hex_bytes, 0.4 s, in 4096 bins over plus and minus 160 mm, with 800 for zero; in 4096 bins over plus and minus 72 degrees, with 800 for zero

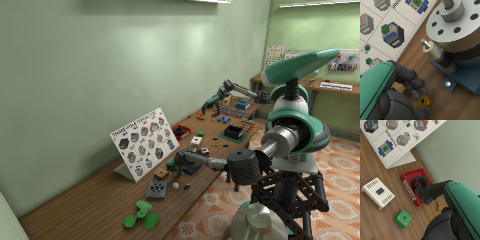R 198 570 1241, 0 100 0, -99 0 12, 88, tips 15 -5 125, 24 98 125, 7 98 126, -10 40 66, -21 39 59. L -46 748 837, -3 100 -3, 51 -2 -86, 18, tips 15 -31 124, 24 -63 126, 7 -64 125, -10 -41 59, -21 -40 54. Base. Camera 1578, -2 44 90, 100 4 0

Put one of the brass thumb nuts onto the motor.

80080080080080080014E8008008008008008008008008008008008008008008008497F94687F68115D8F7680080080080480C7FC8008008007FA7F47F1800800800800800800
